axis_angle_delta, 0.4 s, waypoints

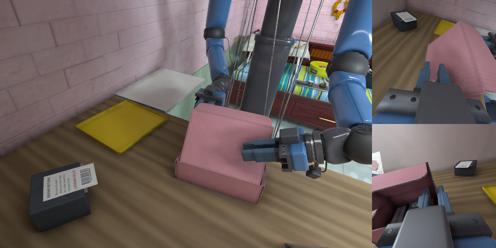R 448 -174 941, 100 -9 -5, -9 -100 -4, 20. L 578 -8 953, -1 -91 -42, -100 0 0, 20. Base. Camera 992 -31 1300, -77 -26 -58, -35 93 5

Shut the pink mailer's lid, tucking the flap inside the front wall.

right position: -3.2 0.0 0.9; rotation: -0.08 0.98 0.19 14.5
left position: -0.4 0.0 -0.4; rotation: 1.00 -0.08 -0.01 1.6; gripper: 2.0
base: 0.0 0.0 0.0
